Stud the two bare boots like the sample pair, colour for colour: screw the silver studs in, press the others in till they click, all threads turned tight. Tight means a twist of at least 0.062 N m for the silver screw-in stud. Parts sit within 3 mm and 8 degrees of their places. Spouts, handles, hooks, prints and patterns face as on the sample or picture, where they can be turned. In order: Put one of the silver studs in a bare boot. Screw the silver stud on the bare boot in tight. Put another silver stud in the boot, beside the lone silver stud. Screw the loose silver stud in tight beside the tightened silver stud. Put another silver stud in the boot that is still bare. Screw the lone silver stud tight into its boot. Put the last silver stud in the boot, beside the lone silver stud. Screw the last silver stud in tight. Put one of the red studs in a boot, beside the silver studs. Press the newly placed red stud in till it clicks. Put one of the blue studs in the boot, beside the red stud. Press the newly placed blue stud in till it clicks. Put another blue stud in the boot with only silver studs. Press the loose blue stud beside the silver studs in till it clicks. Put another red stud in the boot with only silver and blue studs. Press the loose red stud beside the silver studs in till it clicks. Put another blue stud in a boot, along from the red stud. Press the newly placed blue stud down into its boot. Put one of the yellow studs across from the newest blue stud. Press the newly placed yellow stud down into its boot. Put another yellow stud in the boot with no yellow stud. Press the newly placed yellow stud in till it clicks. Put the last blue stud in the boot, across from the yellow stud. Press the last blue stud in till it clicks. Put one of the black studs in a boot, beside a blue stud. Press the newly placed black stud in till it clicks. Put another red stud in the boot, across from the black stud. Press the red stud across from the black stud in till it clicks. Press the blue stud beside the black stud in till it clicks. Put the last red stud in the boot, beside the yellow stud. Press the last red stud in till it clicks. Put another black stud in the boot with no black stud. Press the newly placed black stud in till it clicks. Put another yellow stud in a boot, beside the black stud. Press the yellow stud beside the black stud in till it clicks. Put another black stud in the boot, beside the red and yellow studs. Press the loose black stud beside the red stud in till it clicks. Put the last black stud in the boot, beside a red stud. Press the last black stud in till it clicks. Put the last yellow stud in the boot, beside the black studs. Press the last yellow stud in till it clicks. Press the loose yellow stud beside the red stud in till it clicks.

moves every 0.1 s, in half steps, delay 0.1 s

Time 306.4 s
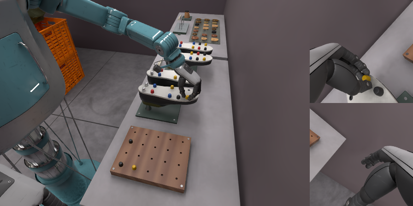C543 R451587273500600500594500466096t515488623i521606624m504606625e379579245 L532617385500600500408500538012t515469625i524443626m506442626e456562444

Li500491499m500490499
Lt500504500i500494500m500494500
Li500498500m500498500
L500498500
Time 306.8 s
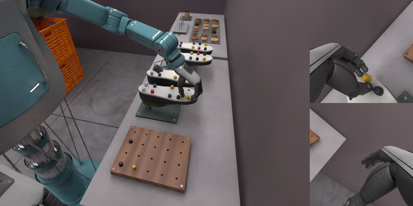C543 R451587273500600500594500466096t515488623i521606624m504606625e379579245 L532617385500600500408500538024t515473625i524434625m506434626e456562444

L500488500t501502500
L501476498t501500500
L506474497t500498500
L513478493
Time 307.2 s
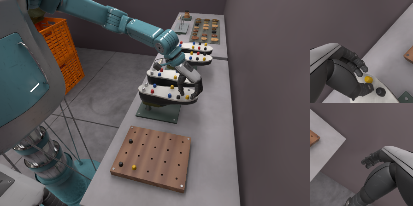C543 R451587273500600500594500466096t515488623i521606624m504606625e379579245 L532613385500600500408500538025t515474625i524434625m506434626e457561444

L520490492t500498500
L521504491
L514518494
L506526501e504502493
